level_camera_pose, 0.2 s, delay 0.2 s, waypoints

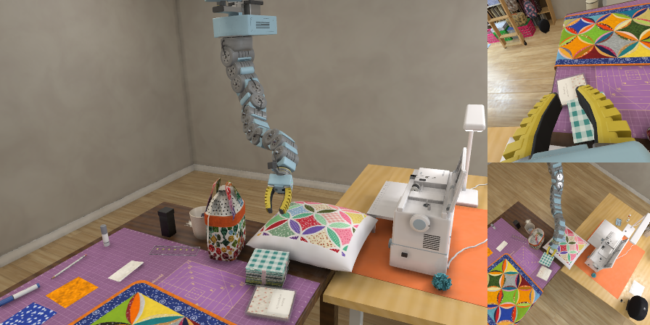R 74 543 1132, -24 57 -78, -95 0 30, 26. Base. Camera 825, -2 31 95, 100 6 0
R519636533476557422405500530026 B500500500

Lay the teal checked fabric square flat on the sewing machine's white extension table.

R519648533476557422405500530025
